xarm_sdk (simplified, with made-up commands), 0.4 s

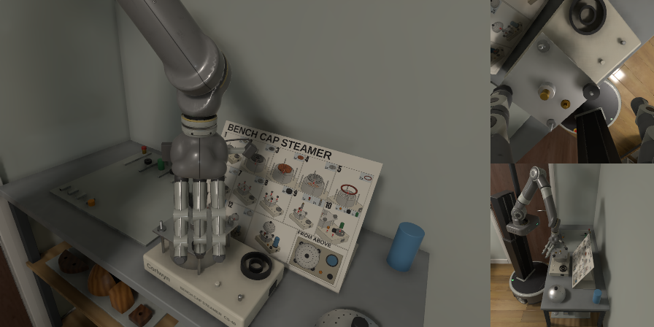R 488 -74 981, 0 0 -100, -43 -90 0, 152, tips 0 -92 176, 30 124 158, 0 90 178, -30 123 159. Base. Camera 282 -511 1342, 51 73 -45, 84 -54 7
arm.set_servo_cartesian([487.6, -73.9, 980.6, -179.9, -0.2, -25.4])
arm.set_gripper_position(850)
arm.move_thumb(0.0, -91.7, 176.2)
arm.move_index(30.3, 123.5, 158.0)
arm.move_middle(0.0, 89.8, 178.3)
arm.move_ring(-30.3, 122.8, 158.7)
base.move(0.0, 0.0, 0.0)

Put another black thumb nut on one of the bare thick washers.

arm.set_servo_cartesian([491.6, -58.8, 987.9, -179.9, -0.2, -26.8])
arm.set_gripper_position(693)
arm.move_thumb(0.0, -75.5, 175.6)
arm.move_index(30.3, 124.1, 157.5)
arm.move_middle(0.0, 69.9, 177.7)
arm.move_ring(-30.3, 124.1, 157.3)
